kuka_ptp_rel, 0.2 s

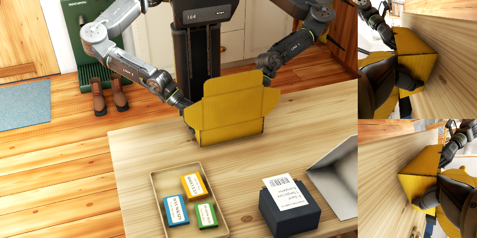R joints 69 54 -92 100 74 -22 -57, 574 -157 24, 66 -2 -75, -1 100 -4, 4, tips 12 33 104, 17 49 104, 4 50 104, -10 50 102, -23 50 91. L joints 64 39 -87 103 38 -35 -19, 564 53 24, 66 8 -75, -8 100 3, 4, tips 13 -30 105, 17 -47 103, 4 -47 105, -10 -47 102, -23 -47 92. Torso joints 671. Base. Camera 1597 -351 896, -78 11 -62, 19 98 -7

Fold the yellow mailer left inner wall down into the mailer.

R: PTP_REL {A1 0.02, A2 0.00, A3 -0.02, A4 -0.01, A5 0.05, A6 0.01, A7 -0.03}
R: GRIP(0.0)
L: PTP_REL {A1 0.01, A2 -0.04, A3 -0.01, A4 -0.07, A5 0.03, A6 0.02, A7 -0.03}
L: GRIP(0.0)
